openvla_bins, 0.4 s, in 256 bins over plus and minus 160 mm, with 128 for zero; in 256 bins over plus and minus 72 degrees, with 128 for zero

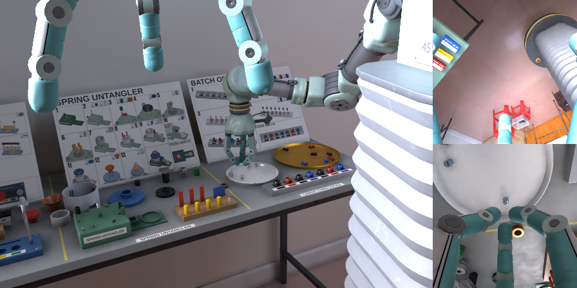R 76 48 1266, 5 94 34, -21 35 -91, 11, tips 0 -14 147, 12 7 147, -11 7 147. L -47 -54 318, 5 94 34, -15 -33 93, 142, tips 0 82 147, 71 -41 147, -71 -41 147. Base. Camera 553, -5 -94 -34

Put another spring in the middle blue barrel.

128 135 130 128 128 128 25 128 126 128 129 129 128 127 129 128 128 128 128 128 128 128 255 128 128 128 128 128 128 128 128 128 128 128 128
